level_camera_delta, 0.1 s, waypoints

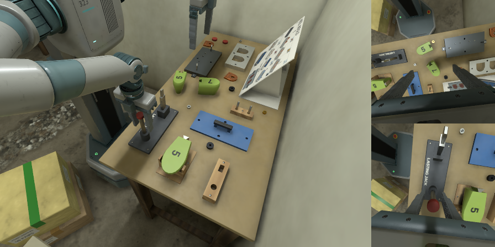R -143 581 455, 3 100 3, 90 -1 -44, 52. L 70 408 778, 0 100 0, 46 0 89, 128. Base. Camera 1477, 2 78 63, 100 -3 0

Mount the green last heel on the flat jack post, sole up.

R502469502499500501500 L493512500500506500493 B500500500
